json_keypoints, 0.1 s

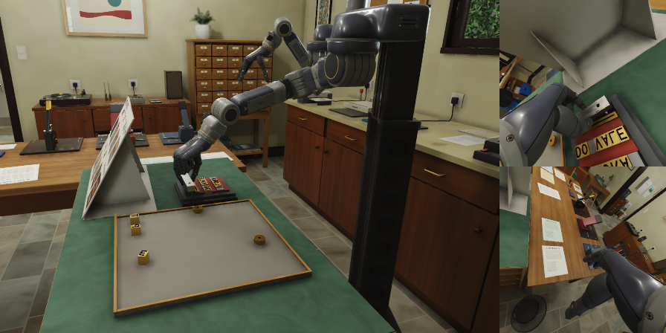R 340 -401 312, 0 0 -100, 97 -26 0, 96, tips 15 -12 123, 21 106 124, 4 106 125, -13 107 122, -28 104 102. L 523 137 57, 3 -1 -100, -91 -41 -2, 9, tips 18 -30 124, 17 -62 126, 7 -44 63, -10 -43 56, -22 -42 51. Base. Camera 297 1156 446, 3 -95 -32, -100 -4 2
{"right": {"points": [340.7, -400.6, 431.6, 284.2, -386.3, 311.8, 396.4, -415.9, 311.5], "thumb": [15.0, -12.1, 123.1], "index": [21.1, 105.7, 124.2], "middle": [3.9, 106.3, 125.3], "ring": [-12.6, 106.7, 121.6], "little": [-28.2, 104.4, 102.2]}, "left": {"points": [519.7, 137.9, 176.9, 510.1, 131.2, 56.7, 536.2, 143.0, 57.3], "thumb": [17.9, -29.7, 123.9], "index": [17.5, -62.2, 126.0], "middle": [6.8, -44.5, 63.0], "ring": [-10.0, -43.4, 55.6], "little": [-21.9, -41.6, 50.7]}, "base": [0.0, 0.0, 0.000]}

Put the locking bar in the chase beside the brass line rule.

{"right": {"points": [340.4, -400.6, 431.7, 283.9, -386.3, 311.8, 396.1, -416.0, 311.6], "thumb": [14.9, -12.0, 123.1]}, "left": {"points": [517.6, 135.1, 177.0, 511.9, 130.1, 56.8, 530.1, 138.3, 57.3], "thumb": [20.9, -56.6, 113.0], "index": [20.8, -34.3, 113.1], "middle": [6.8, -44.0, 63.2], "ring": [-10.3, -42.9, 55.8], "little": [-21.5, -41.5, 50.7]}, "base": [-0.1, 0.1, 0.000]}
